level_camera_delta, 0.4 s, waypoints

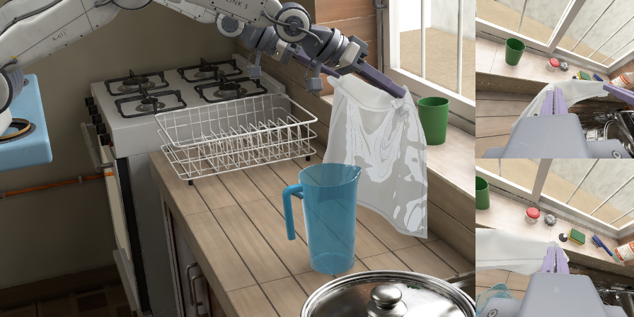R 263 424 1330, 78 62 2, 30 -35 -89, 2. L 168 425 1506, 85 50 -17, 16 -55 -82, 2. Camera 807, -3 37 93, 100 9 0

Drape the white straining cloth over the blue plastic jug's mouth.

R500500500500500500503 L500500500500500500498
